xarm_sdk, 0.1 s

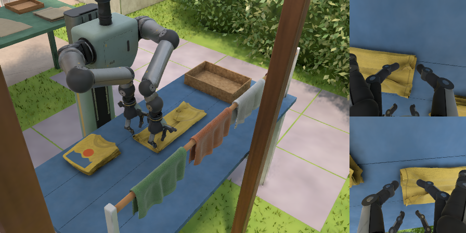R 357 -132 845, 12 8 -99, -1 100 8, 38, tips 0 -29 145, 23 102 129, 0 27 146, -23 103 129. L 505 -132 840, 3 9 -100, 1 -100 -9, 38, tips 0 29 144, 23 -103 129, 0 -26 147, -23 -102 129. Base. Camera 1269 -1041 1908, -47 64 -61, 79 61 3
right.set_servo_cartesian([356.7, -131.8, 844.9, 175.2, 7.0, -179.9])
right.set_gripper_position(259)
right.move_thumb(0.0, -29.0, 144.7)
right.move_index(23.0, 102.5, 129.2)
right.move_middle(0.0, 27.2, 146.2)
right.move_ring(-23.0, 102.5, 129.1)
left.set_servo_cartesian([504.9, -132.1, 839.8, -174.9, -1.6, 0.4])
left.set_gripper_position(253)
left.move_thumb(0.0, 28.8, 144.5)
left.move_index(23.0, -102.8, 128.7)
left.move_middle(0.0, -26.4, 146.7)
left.move_ring(-23.0, -102.2, 129.0)
base.move(0.0, 0.0, 0.0)

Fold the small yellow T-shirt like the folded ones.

right.set_servo_cartesian([356.5, -131.6, 842.4, 175.2, 7.0, -179.9])
right.set_gripper_position(257)
right.move_thumb(0.0, -28.5, 144.6)
right.move_index(23.0, 103.0, 129.1)
right.move_middle(0.0, 27.3, 146.1)
right.move_ring(-23.0, 102.2, 129.4)
left.set_servo_cartesian([504.7, -131.9, 838.2, -174.9, -1.6, 0.4])
left.set_gripper_position(255)
left.move_thumb(0.0, 28.5, 144.5)
left.move_index(23.0, -102.7, 128.9)
left.move_middle(0.0, -26.8, 146.7)
left.move_ring(-23.0, -102.0, 129.5)
base.move(0.0, 0.1, 0.0)
